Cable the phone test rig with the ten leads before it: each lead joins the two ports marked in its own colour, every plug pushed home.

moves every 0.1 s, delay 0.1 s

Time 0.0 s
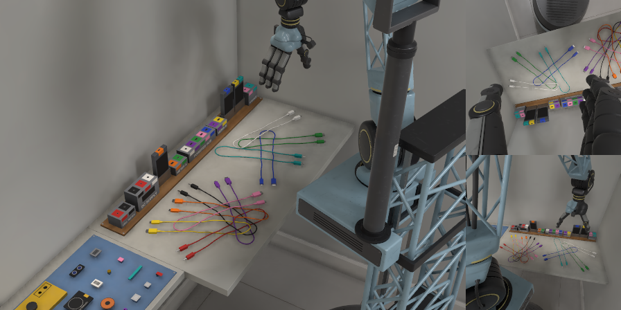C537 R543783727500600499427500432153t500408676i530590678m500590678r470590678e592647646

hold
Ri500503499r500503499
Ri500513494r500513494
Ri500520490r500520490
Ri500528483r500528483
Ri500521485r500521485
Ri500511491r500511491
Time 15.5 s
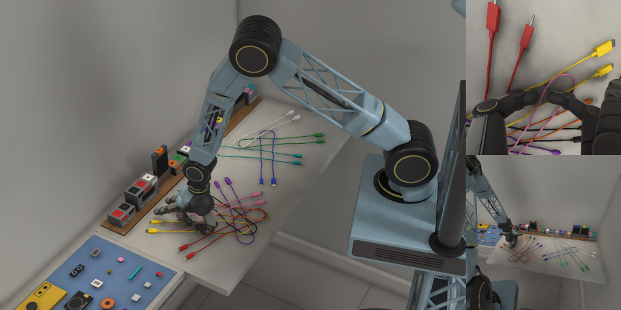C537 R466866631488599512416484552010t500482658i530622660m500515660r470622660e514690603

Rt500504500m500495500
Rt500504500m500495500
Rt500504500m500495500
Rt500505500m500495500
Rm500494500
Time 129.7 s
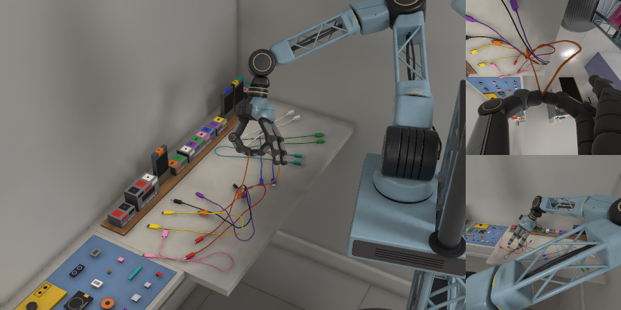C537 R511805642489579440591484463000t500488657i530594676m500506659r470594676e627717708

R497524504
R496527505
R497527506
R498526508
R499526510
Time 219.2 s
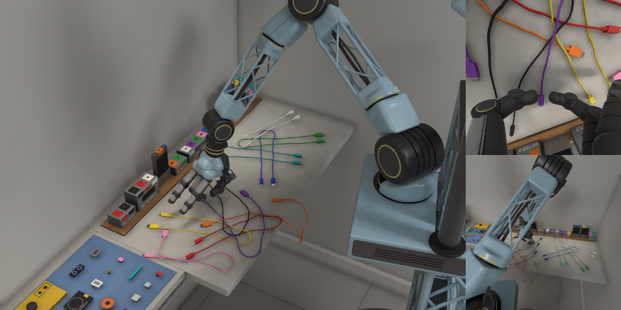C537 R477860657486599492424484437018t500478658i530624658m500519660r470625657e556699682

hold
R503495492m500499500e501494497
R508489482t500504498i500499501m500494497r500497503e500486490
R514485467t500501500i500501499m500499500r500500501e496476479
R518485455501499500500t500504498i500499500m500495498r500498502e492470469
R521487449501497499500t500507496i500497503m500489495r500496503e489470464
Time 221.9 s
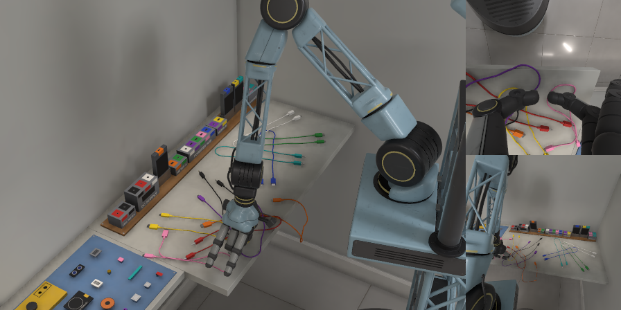C537 R504860599492599493450490414013t500481658i530622659m500517660r470624657e532684643

R507511498
R504510499
R501508499
R500507500
R500506500
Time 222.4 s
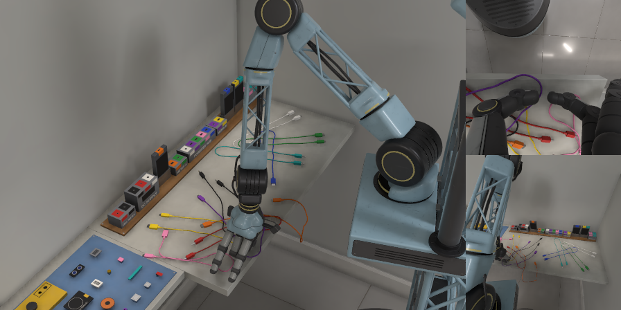C537 R506864598492599493450490414013t500481658i530622659m500517660r470624657e530689647

R500506500
R500505500
R500504500
R500503500
R500503500
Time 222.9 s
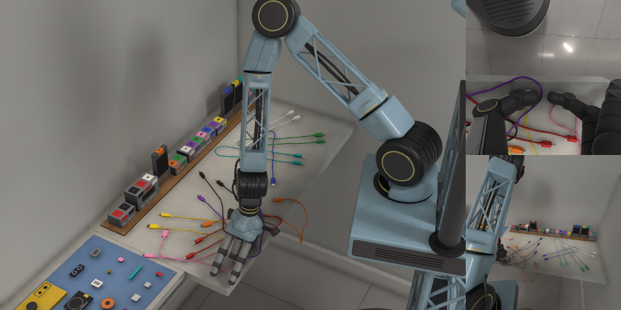C537 R506867598492599493450490414013t500481657i530622659m500517660r470624657e528692649

hold
Rt500498502
Rt500498503
hold
Rt500497503
hold
Rt500497504
hold
R500501500
R500501500t500499502i500502498m500499500
R500501500t500504501m500495500
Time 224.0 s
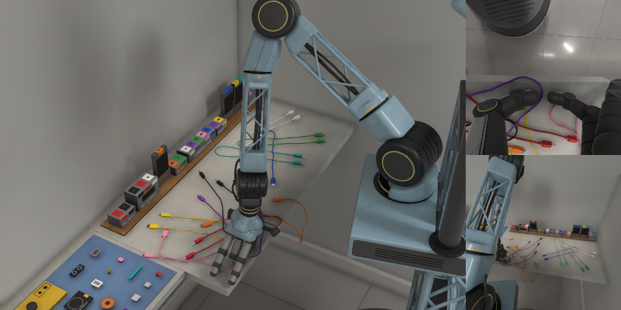C537 R506867598492600494450491414013t500481658i530622659m500517660r470624657e528692648

hold
Rt500504500i500503497m500495500
Rt500504500m500495500
Rm500495500
Rt500503500m500496500
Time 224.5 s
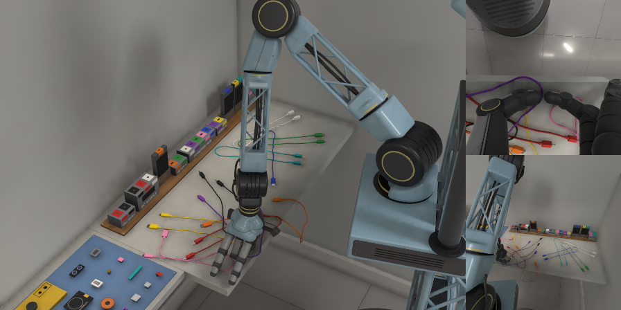C537 R506867598492599493450490414001t500486657i530621660m500510660r470624657e528692649

Rt500503500m500497500
Rt500504501m500495500
R500498499m500495500
R500495500t500499500m500498499
R500490500t500505497i500502498m500490494r500497502
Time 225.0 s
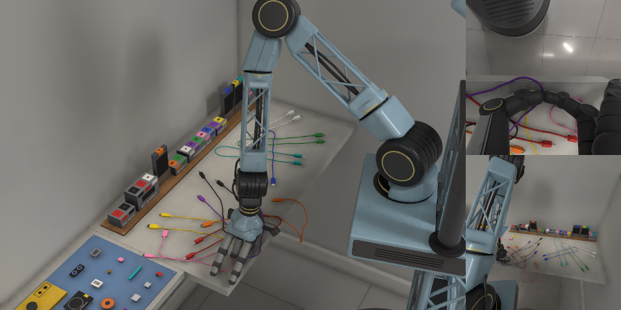C537 R506867598492599493450490414000t500489659i530621660m500508662r470624657e529691648

R500484502t500510493i500499501m500483488r500493506
R500475505t500514491i500495504m500478484r500492506
R499467508i500493506r500492506
R499462512i500492506r500492506e533464489
R499463514i500493505r500492505e538472507
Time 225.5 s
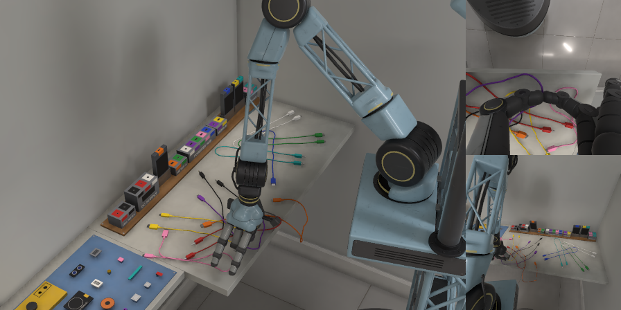C537 R506856600492599493450490414000t500489658i530616664m500507661r470616664e536679641

R498465518r500492505e539478513
R497466520i500499501r500492505e538479511
R496467521r500492505e537481508
R497468523r500492504e536482506
R496469524r500491504e535485506
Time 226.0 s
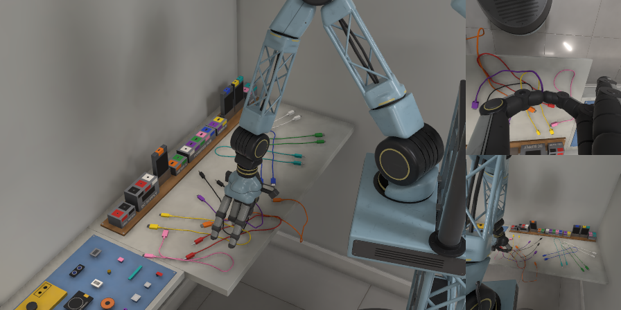C537 R504836611492599493450490414000t500489658i530608670m500507661r470603672e560664644

R495469524r500493503e535489511
R495470525501500499500e534493513
R495471526501502499500e532494512
R495472526500505500500r500499501e529493507
R495472527500510500500e526491501
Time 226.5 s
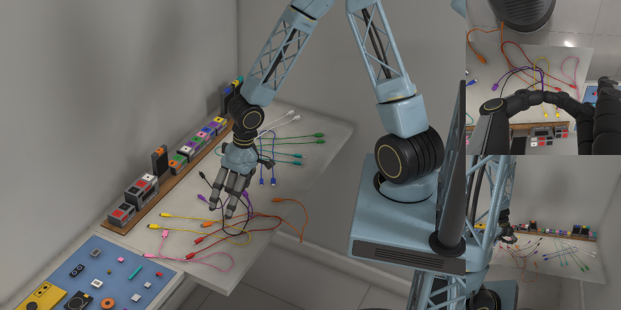C537 R501820623492599494448490415000t500489658i530608670m500507661r470595676e577659649

R495472528500515500500
R495472528500520500500
R495473527500525500500
R495473528500529500500
R494474528500532500500
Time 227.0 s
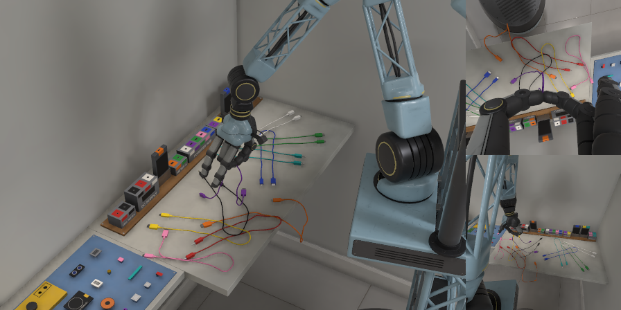C537 R499805638490599496422490438000t500489658i530608670m500507661r470595676e588652643

R495474528500535500500
R495475527500537500500
R496474526500537500500
R497474523501537500500
R499474520501537500500e503493480
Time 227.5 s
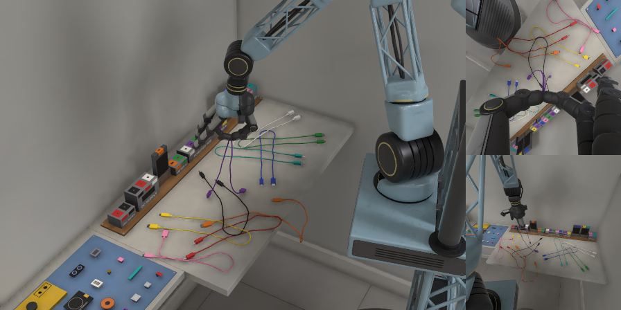C537 R496791653490599502401490498000t500489658i530608670m500507661r470595676e590647630

R501473517500537500500
R504472517500538500500
R506472516500538500500
R509473514500537500500
R513474513500537500500
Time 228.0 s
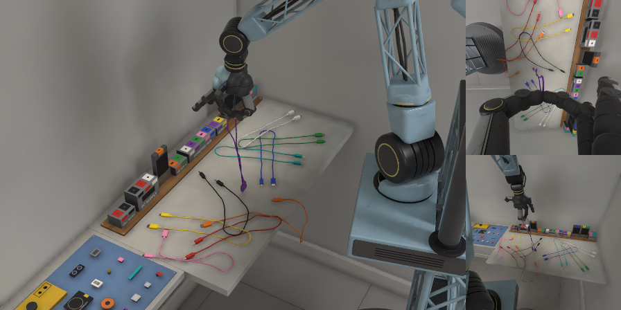C537 R498777662494600508422490562000t500489658i530608670m500507661r470594676e593644620

R517474513500537500500
R521477512501537500500
R525480511500537499500
R530484511500537499500
R534487512500536500500
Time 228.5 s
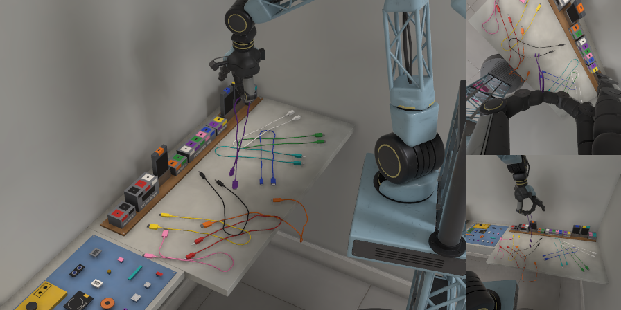C537 R508765668501600510478491597000t500489658i530608670m500507661r470594676e598641610

R537492510500534500500
R539495508500531499500
R538499506500527499500
R539501505500523499500
R537503503500518500500
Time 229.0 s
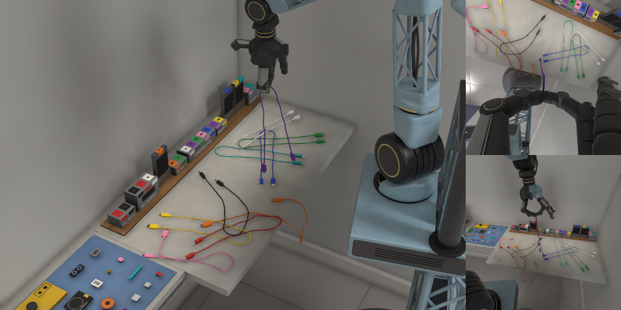C537 R528762673506600508534491593000t500489658i530608670m500507661r470594676e605639601

R532505502500512500500
R525508500500507499500
R517510500500504499500
R510510500
R505507500
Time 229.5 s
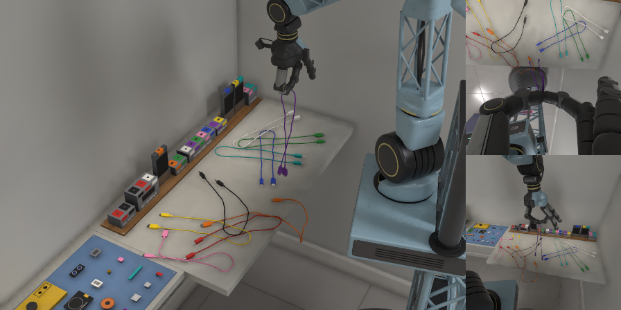C537 R542766674507600506550491586000t500489658i530608670m500507661r470594676e608639597

hold
hold
hold
hold
hold
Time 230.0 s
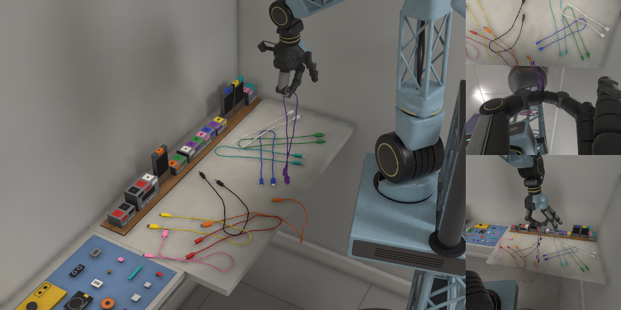C537 R542767673508599506550491586000t500489658i530608670m500507661r470594676e608639597

hold
hold
hold
hold
hold
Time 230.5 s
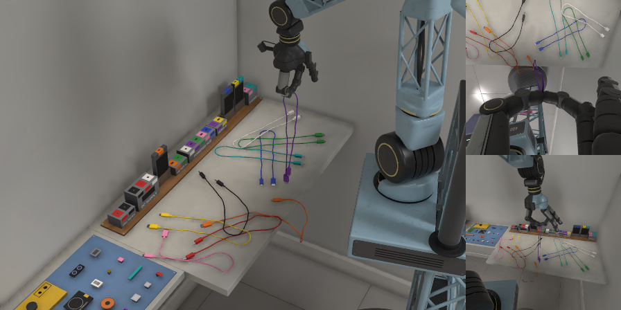C537 R542767673508599506550491586000t500489658i530608670m500507661r470594676e608639597

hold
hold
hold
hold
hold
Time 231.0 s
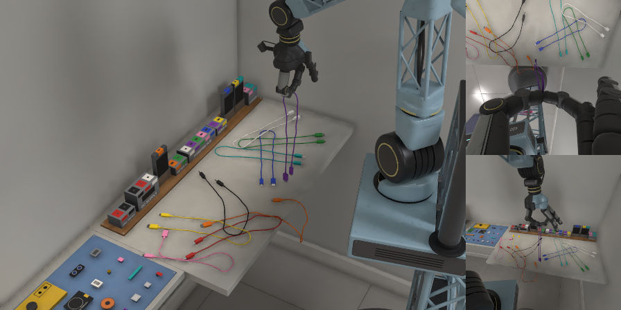C537 R542767673508599506550491586000t500489658i530608670m500507661r470594676e608639597

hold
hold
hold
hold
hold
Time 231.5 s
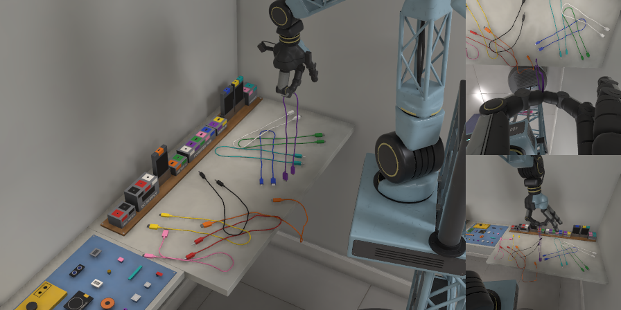C537 R542767673508599506550491586000t500489658i530608670m500507661r470594676e608639597

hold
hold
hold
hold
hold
